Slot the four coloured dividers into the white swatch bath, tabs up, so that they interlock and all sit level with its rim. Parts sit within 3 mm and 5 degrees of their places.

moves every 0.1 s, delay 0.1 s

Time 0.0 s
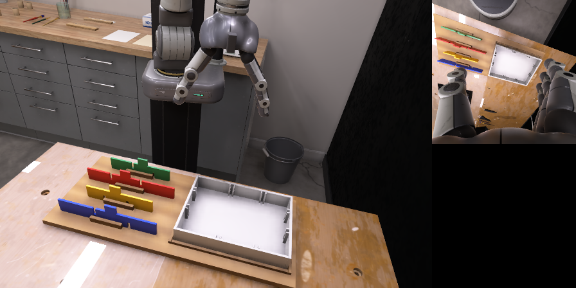C535 R506572395500600500600500503152t500408676i530590678m500590678r470590678e474485487

hold
Ri500503499r500503499
Ri500513494r500513494
Ri500520490r500520490
Ri500528483r500528483
Ri500522485r500522485
Ri500512491r500512491
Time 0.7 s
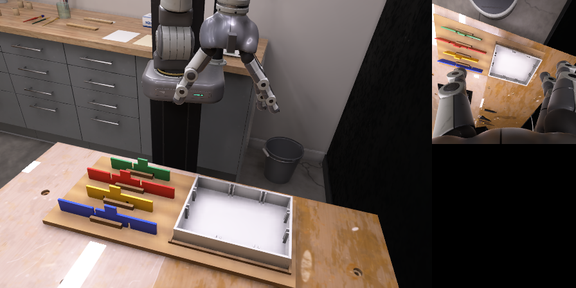C535 R506572395500600500600500503152t500407676i530619662m500590678r470619662e474485487

Ri500506495r500506495
Ri500503497r500503497
Rt500501500m500499500
R499500500500501500500t500509500m500491500
R497500500500503500500t500512500m500488500
R493500500500506500500t500511499m500489499
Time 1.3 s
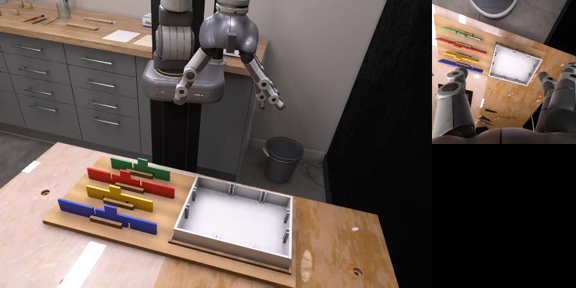C535 R505572395500600500600500501143t500415677i530621660m500582679r470621660e474485487

R488500500500510499500t500509499m500490499
R484500500500515499500t500508500m500489500
R480500501500518499500t500507500m500488500
R478500501500520499500t500507500m500488500
R477500501499521499500t500507500m500488500
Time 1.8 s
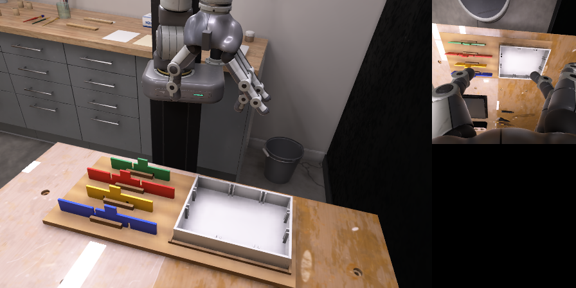C535 R496572395502600500596498472114t500427676i530621660m500564678r470621660e472484489

R477501500499521499500t500507500m500488500
R477504500499521499500t500508499m500488500
R477508500500521499500t500509500m500488500
R477512501500521499500t500509500m500488500
R477516501499521499500t500510500m500488500
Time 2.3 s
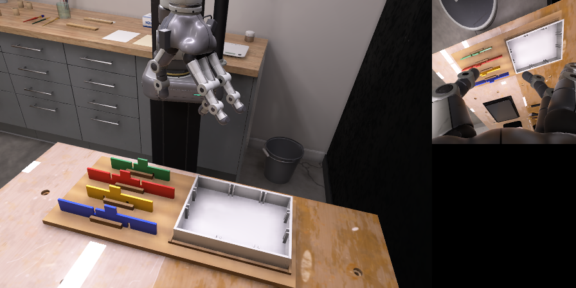C535 R483576395503600498576496436086t500438676i530621660m500547678r470621660e470483492

R477518501498521499500t500510500m500488500
R477521501498521499500t500510500m500488500
R477524501499521499500t500509500m500488500
R477527501499521500500t500511500m500495500
R477529500499521500500t500512500m500495500
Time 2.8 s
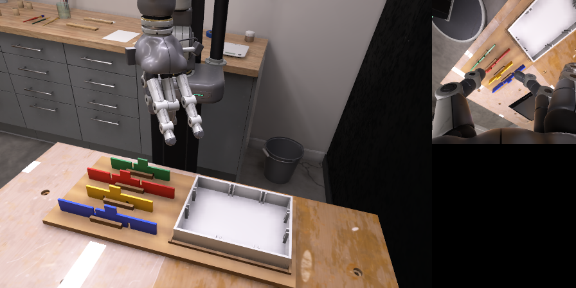C535 R471588395503600494544493410056t500451676i530621660m500530678r470621660e468484491

R477529501498521500500t500512500m500497500
R477530501498521500500t500512500
R478529501498521500500t500513500
R478529501498521500500t500504499i500503497m500493499r500503497
R478528501498520500500t500511497i500500499m500481494r500500499
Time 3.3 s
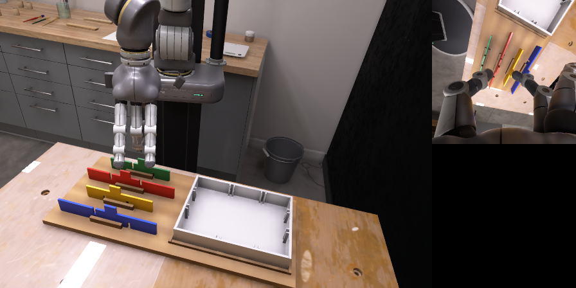C535 R458605394501600491504491401035t500467676i530621660m500526678r470621660e467485485

R480526501499518501500t500504499i500504497m500497499r500504497
R485523500499515501500t500503500m500506501
R489521500499511500500i500508493r500508493
R493517501499507500500i500505496m500507502r500505496
R496514501t500500501
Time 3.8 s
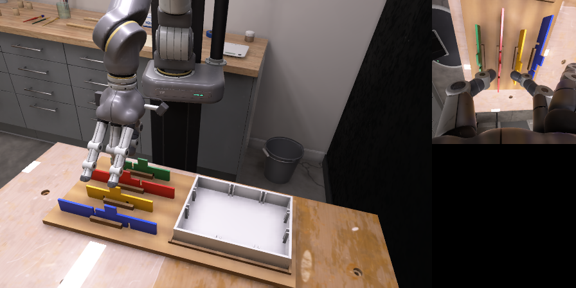C535 R450616394498599490479490403031t500471675i530624658m500525677r470624658e467487479

R499510500
R500506500
R500503500
hold
hold
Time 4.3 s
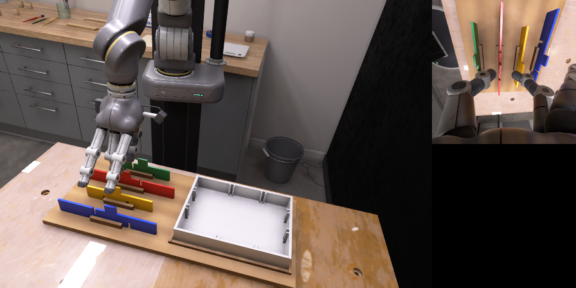C535 R450620394498599489478489403032t500471676i530625657m500527678r470625657e467488476

R500501501t500501500m500499500
R499506502t500505500m500495500
R499511503
R499515503t500505500m500495500
R500517503t500505500m500495500
R500516502t500505500m500495500
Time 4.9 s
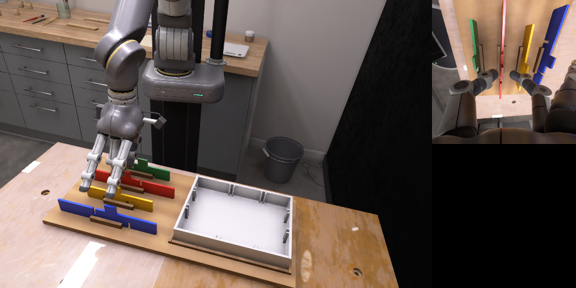C535 R449626396498599489478489403022t500476676i530625657m500522678r470625657e467489473

R500512501t500505500m500495500
R500507500t500505500m500495500
R500504500t500505500m500495500
R500502500t500505500m500495500
Rt500505500m500495500
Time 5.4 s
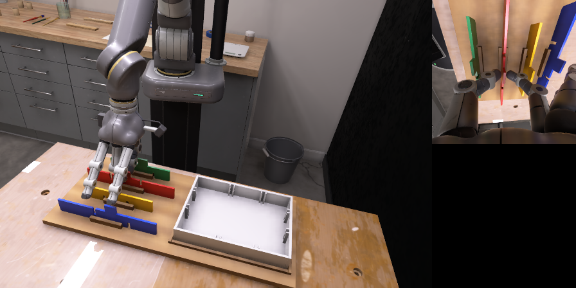C535 R449631396498599489478489403007t500484676i530625657m500514678r470625657e467491469

R500500500t500505500m500495500
Rt500505500m500494500
Rt500505498i500498501m500491496r500498501
Rt500515493i500494505m500476487r500494505
Rt500524486i500493506m500463476r500493506
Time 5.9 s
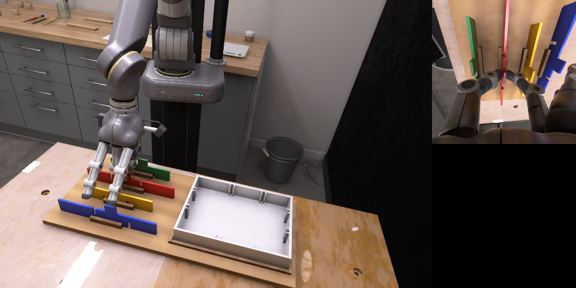C535 R449631396498599489478489403000t500487676i530624658m500510679r470624658e467491470

Rt500526485i500492506m500461474r500492506
R500498500t500527485i500492506m500460474r500492506
R500492500i500492506r500492506
R500484500t500526486i500492505r500492505
R500474500500501500500i500492505r500492505
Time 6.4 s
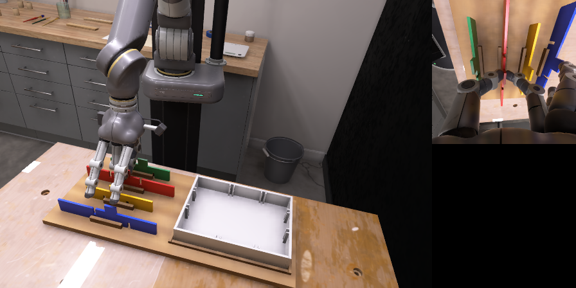C535 R449628396498599489478489403000t500488675i530611668m500510678r470611668e467489472

R500466500500500500500i500492505r500492505
R503465500500496500500i500492505r500492505
R507470499500491500500i500492505r500492505
R514481496501483500500i500493504r500493504
R521491494501475500500
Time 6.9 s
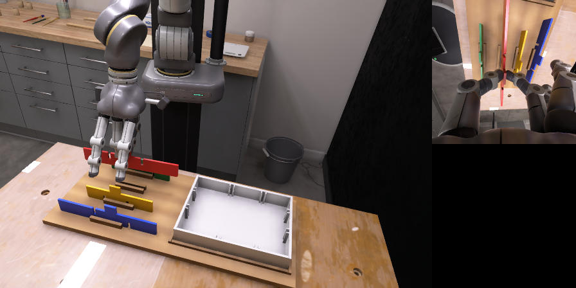C535 R453612395499599489492489401000t500488675i530599675m500510678r470599675e467486482

R528498493500467499500
R533499492500461499500
R536500492501457499500
R538500491501455499500
R538500490500455499500
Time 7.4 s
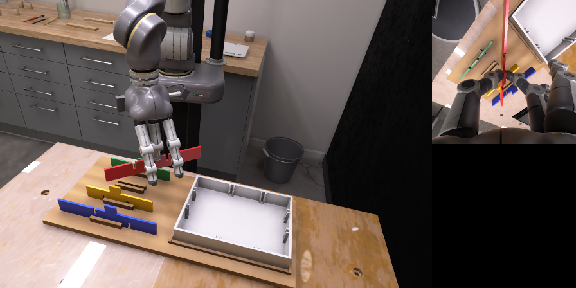C535 R472611391508599492562489423000t500489675i530597676m500510678r470597676e468487479

R537500491500455499500
R537500491500455499500
R538500490500455499500
R538500490501455500500
R538500491501455500500
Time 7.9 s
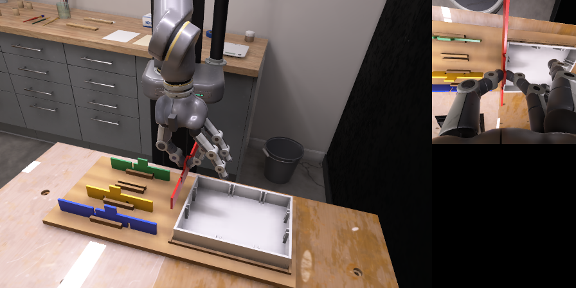C535 R493611387511599502599489498000t500489675i530597676m500510678r470597676e469491468

R539500491500455499500
R539500491500455499500
R538500491500456500500
R538501490500456500500e514515477
R536502491500459500500
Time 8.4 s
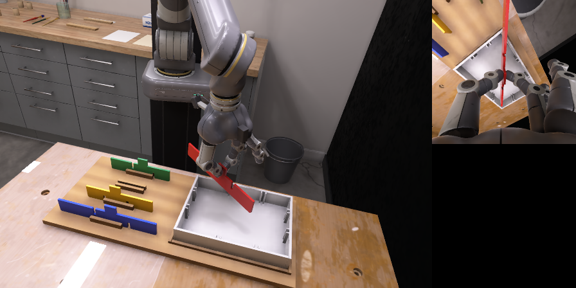C535 R514611382505599511565489575000t500489675i530597676m500510678r470597676e474499456

R532504493500464501500
R524507495500472501500
R517510497500480500500
R509511498500489499500
R504511499499496499500
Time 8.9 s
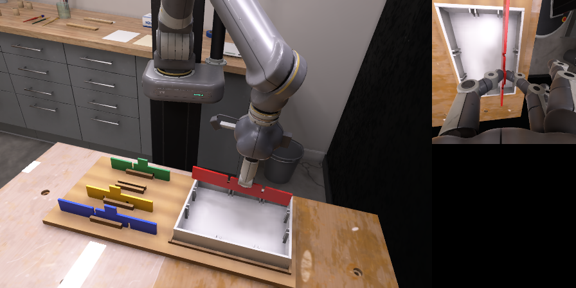C535 R526615380499599512523488596000t500489675i530597676m500510678r470597676e479505448

R501508499499499500500
R500505500
hold
hold
hold
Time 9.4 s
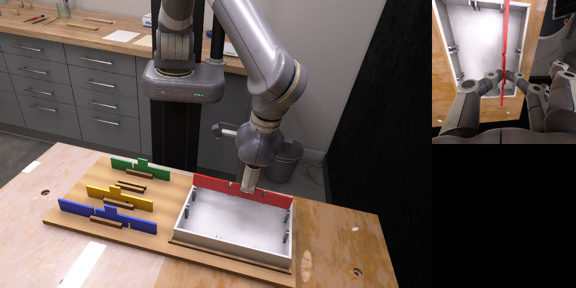C535 R526618380499599512522489597000t500489675i530597676m500510678r470597676e480506447

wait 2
R500502500501500500500
R500504500
R501505500
R501505500
R501504500
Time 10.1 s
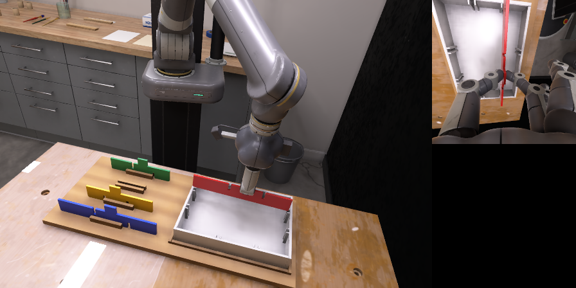C535 R527620380499599513523488597000t500489675i530597676m500510678r470597676e480507446

R501503500
R502502500
R502501500
R501501499500500499500
R499502500500500498500
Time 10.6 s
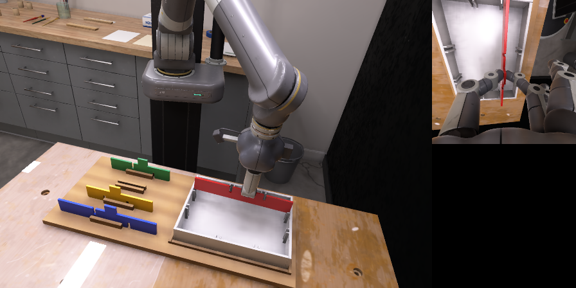C535 R528621380499599513522488597000t500489675i530597676m500510678r470597676e480508445

R499503501500500497500
R499503500499500497500
R499503500
R500503500
R500505500
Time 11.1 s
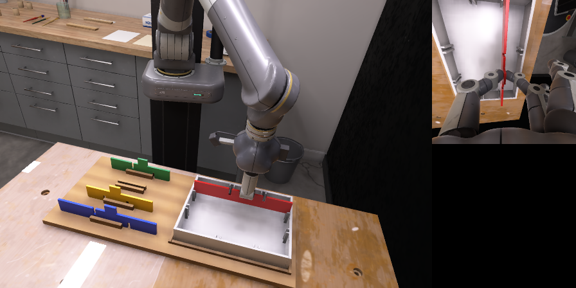C535 R527623380502599512522488597000t500489675i530597676m500510678r470597676e478508445

R499505500
R499505500
R499506500
R499506501
R500506501
